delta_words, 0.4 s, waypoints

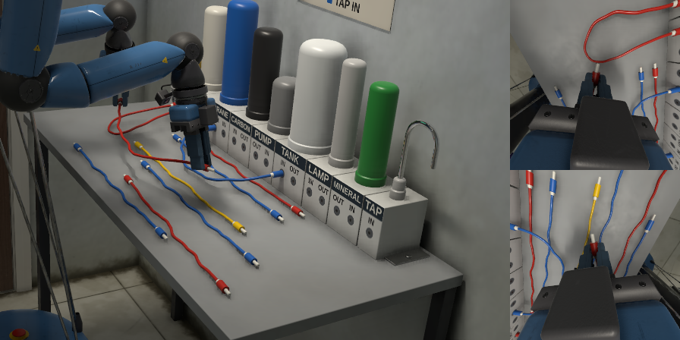R -58 579 1421, 21 97 -15, -53 -1 -85, 12. L -278 580 1784, -1 97 26, 100 -1 9, 12. Base. Camera 684, 3 38 92, 100 -9 0

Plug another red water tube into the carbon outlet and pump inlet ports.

R right 20 up 18 away 12 tipaway 1 ccw 24 close 12 L right 46 up 18 near 32 cw 23 close 12 B500500500
